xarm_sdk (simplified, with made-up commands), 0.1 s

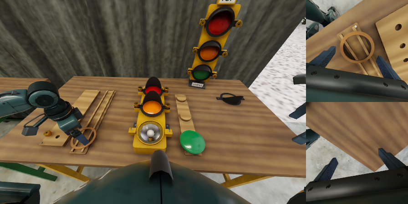R 320 -449 1022, -1 1 -100, 79 -61 -1, 110. L 322 325 910, 0 -1 -100, 67 75 -1, 110. Base. Head 3 44. Camera 111 4 1308, 72 4 -69, 5 -100 0
right.set_servo_cartesian([319.8, -448.8, 1022.5, -179.5, 0.0, 52.4])
right.set_gripper_position(848)
left.set_servo_cartesian([322.2, 325.5, 910.3, -179.7, 0.1, 138.2])
left.set_gripper_position(850)
base.move(0.0, 0.0, 0.0)
head.move(3.0, 43.9)

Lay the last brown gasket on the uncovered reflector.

right.set_servo_cartesian([319.7, -448.8, 1022.5, -179.6, -0.1, 52.3])
left.set_servo_cartesian([321.3, 325.4, 903.3, -179.7, 0.1, 138.2])
